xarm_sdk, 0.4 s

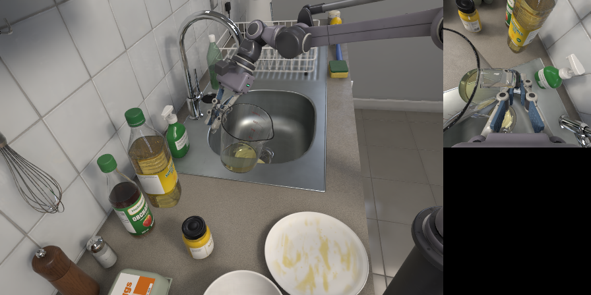R 561 -132 1063, 43 50 -75, 88 -41 23, 9. Camera 330 412 1479, 28 -70 -65, -95 -27 -12
arm.set_servo_cartesian([560.6, -131.9, 1063.0, 162.9, -38.4, 75.7])
arm.set_gripper_position(70)

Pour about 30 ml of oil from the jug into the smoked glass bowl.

arm.set_servo_cartesian([550.5, -194.9, 1076.3, 152.2, -35.9, 67.8])
arm.set_gripper_position(1)
